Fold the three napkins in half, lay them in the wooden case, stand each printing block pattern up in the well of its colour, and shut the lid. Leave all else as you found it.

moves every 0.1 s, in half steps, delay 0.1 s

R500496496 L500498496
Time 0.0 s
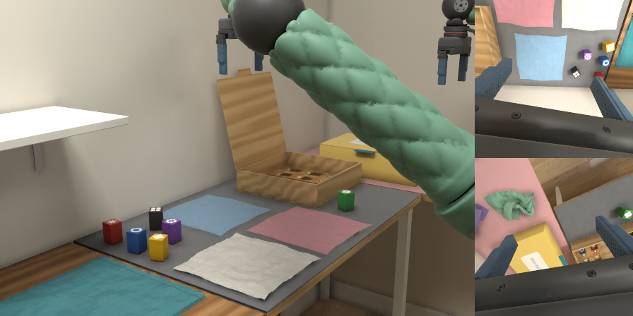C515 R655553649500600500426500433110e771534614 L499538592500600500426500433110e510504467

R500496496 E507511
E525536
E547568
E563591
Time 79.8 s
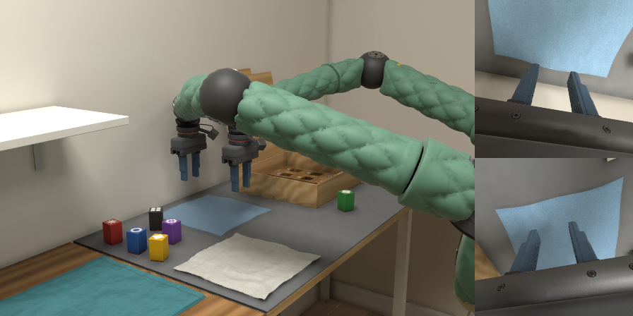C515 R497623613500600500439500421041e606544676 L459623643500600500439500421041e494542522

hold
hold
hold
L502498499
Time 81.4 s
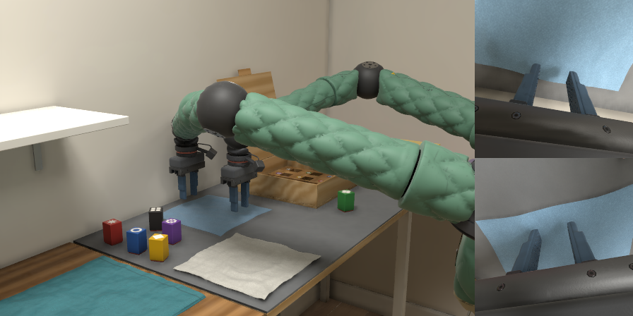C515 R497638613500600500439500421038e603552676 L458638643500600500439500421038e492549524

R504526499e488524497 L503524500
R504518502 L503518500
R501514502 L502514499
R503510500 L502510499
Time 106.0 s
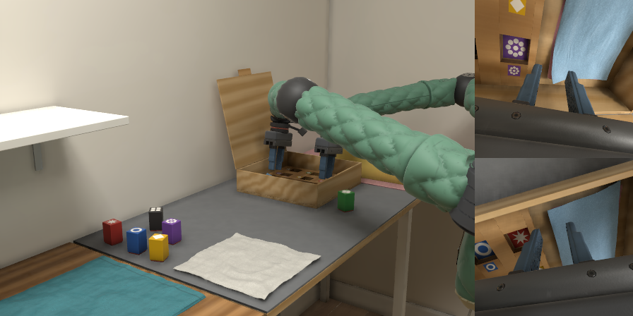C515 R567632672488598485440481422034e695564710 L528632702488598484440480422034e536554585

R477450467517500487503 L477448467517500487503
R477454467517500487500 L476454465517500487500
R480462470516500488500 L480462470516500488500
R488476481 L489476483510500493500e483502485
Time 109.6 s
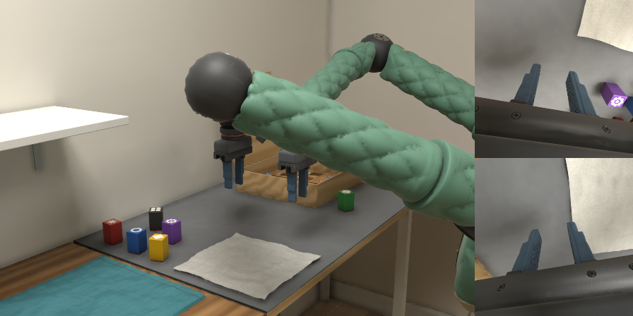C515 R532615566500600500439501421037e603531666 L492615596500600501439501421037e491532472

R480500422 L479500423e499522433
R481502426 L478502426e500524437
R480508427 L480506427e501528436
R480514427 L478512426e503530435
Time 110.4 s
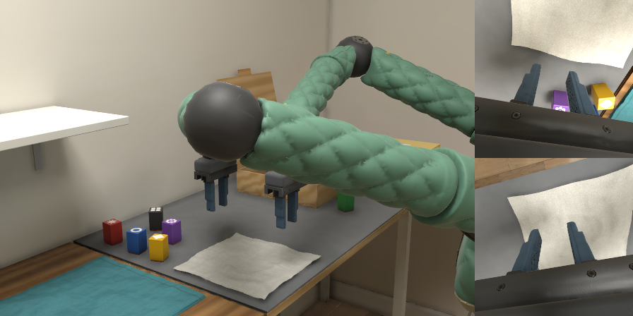C515 R522620534501600501440501420037e582532640 L482620564500600501440501420037e493541440

R491510469 L491510469e494548472
R497506482 L497506482e493536485
hold
hold
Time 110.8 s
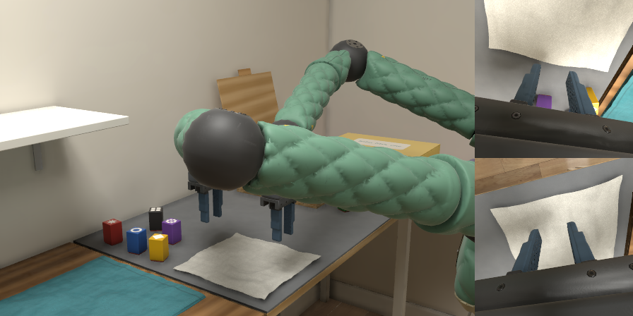C515 R520623527500600501440500420037e578534634 L479623557500600500440500420037e494548433

hold
hold
hold
R504498502 L503496500
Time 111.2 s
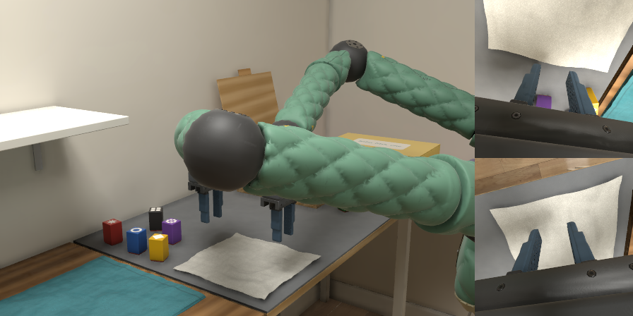C515 R520623527500600500440500420037e578534634 L479623557500600500440500420037e494548433

R505498506 L505496504
L506496505
hold
hold
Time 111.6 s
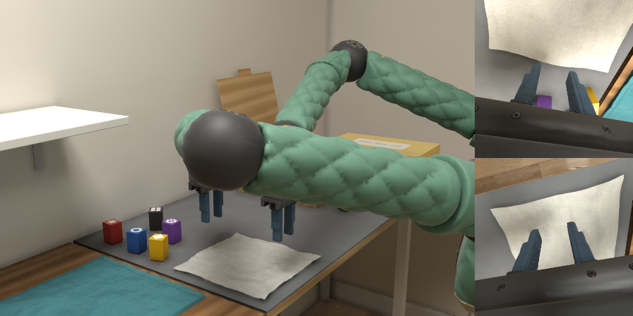C515 R520623528500600500440500420037e578534635 L480623557500600500440500420037e493548433

hold
R503516498 L504518499
R503538498 L504538499
R503556498 L504556499
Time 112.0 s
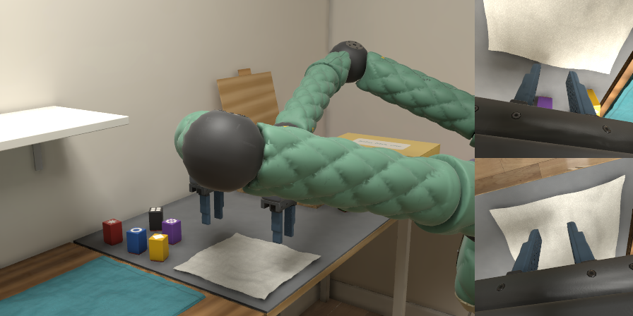C515 R521627527500600501440500420037e577536634 L480627557500600500440500420037e493550434

R502562496 L503562498e489524511
R502558496500502500500 L503556498e490518513
R503548498 L504548499
R503534500 L504534499
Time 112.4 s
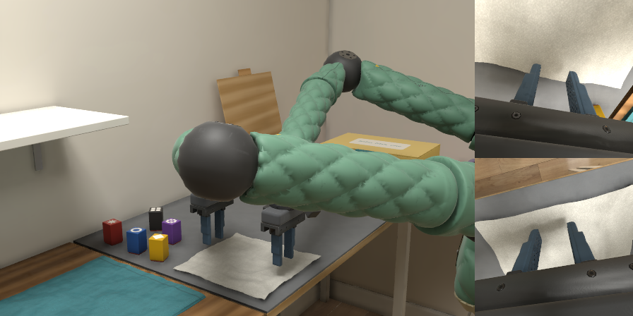C515 R520638527500600501440501420037e574541633 L480638557500600500440500420037e492553435

R503524500 L503524500
R503518500e491518494 L503518500
R502516499e491516494 L503514500
R502510499e492516496 L503510500
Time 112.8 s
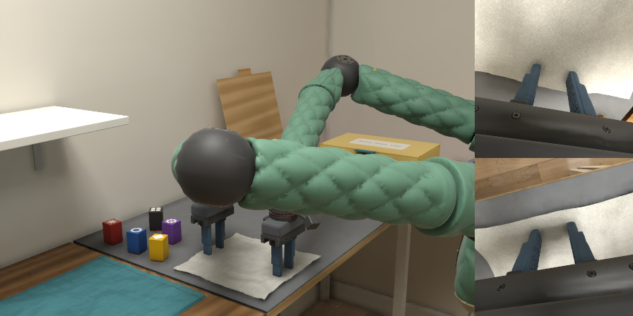C515 R520644527500600501440500420037e572544633 L480644557500600500440500420037e491555436

R503506500e493516498 L503504500
R503502500e494514499 L503500500
Re494514499
hold
hold
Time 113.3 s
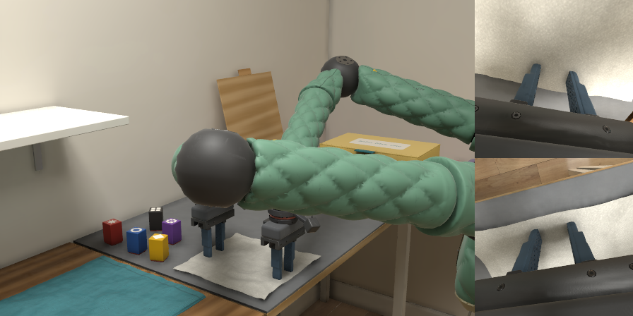C515 R520645527500600500440500420037e572545633 L480645557500600500440500420037e490556436

R504502502500500500494 L504500502500502500495
R506502505500500500490 L505500504500502500490
R508502507 L506500505
R508502507500500500490 L508500507500500500494
R506502505500500500494 L508500507
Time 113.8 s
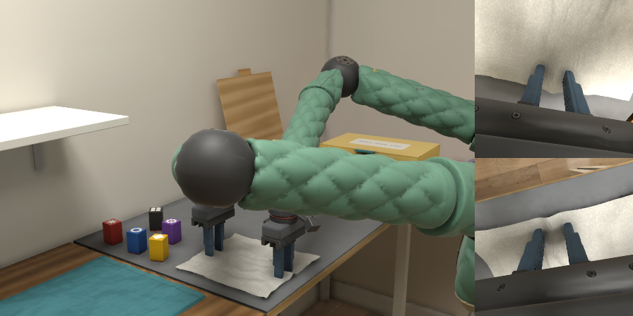C515 R521645527500600500440500420027e572545633 L481645557500600500440500420027e490556436

R508502507500500500490 L506500505500500500496
R508502507 L506500505
R508502507500500500496 L506500505499500498494
R508502507 L508500507
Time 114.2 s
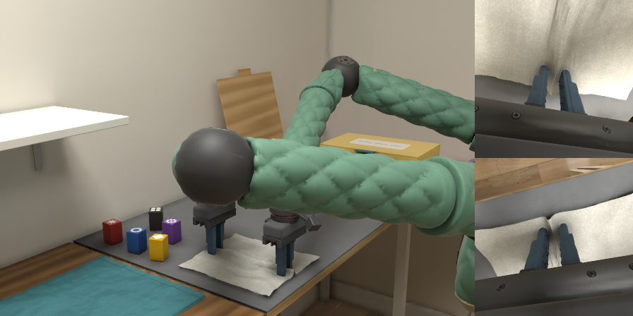C515 R522645528500600500440500420012e573545635 L482645558500600500440500420011e490555438

R508502507500500500494 L506500505500500500494
R508502507503500500494 L506500505500500500494
R508502507 L506500505
R508502507 L506500505
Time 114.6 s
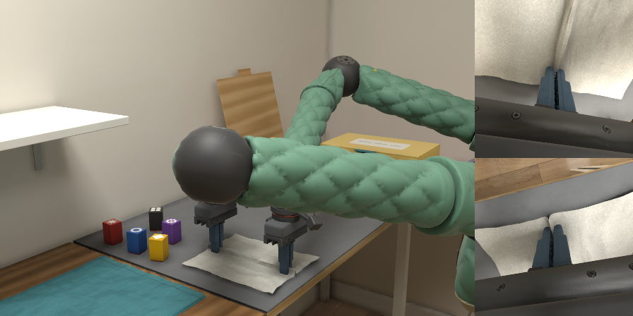C515 R522645529500600500439500420002e573545635 L482645559500600500440500420002e489555439

L506500505
hold
R505502504500500500500
hold
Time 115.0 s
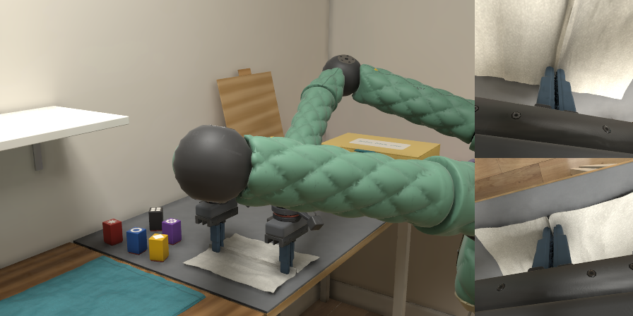C515 R523645530500600500439500420002e574544636 L483645560500600500440500420002e489555439

hold
hold
R504492499 L504492499
R504482499 L504480499
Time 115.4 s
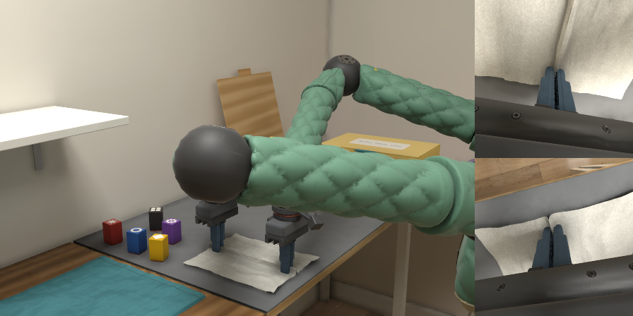C515 R523645530500600500439500420002e574545636 L483645560500600500440500420002e489555439

R503468500 L503466500e502494499
R503458500 L503458500e503488500
R503454500 L504454502e503486500
R503452500 L504452502500502500500e503488500
